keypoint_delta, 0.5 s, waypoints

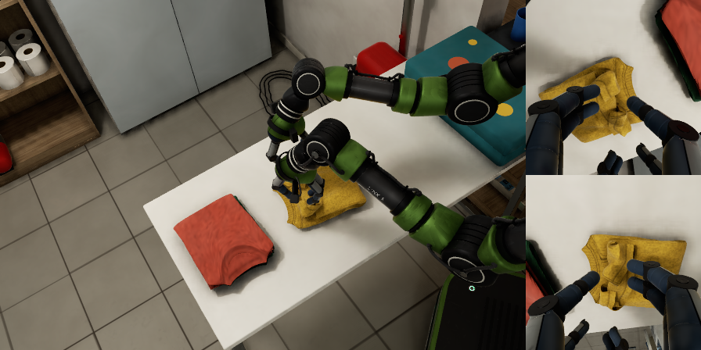R -48 1029 784, 4 100 -6, 89 -1 45, 33, tips 0 -25 146, 12 25 147, -12 24 146. L -32 1028 672, 2 100 6, -99 1 17, 32, tips 0 25 145, 12 -24 146, -12 -24 146. Base. Camera 1136, -9 81 58, 99 12 0

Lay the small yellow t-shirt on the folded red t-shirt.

R643496553457485477462507482t500499500i500501499m500500500 L669497543449487483449507511t500500500i500500500m500499500 B500500500
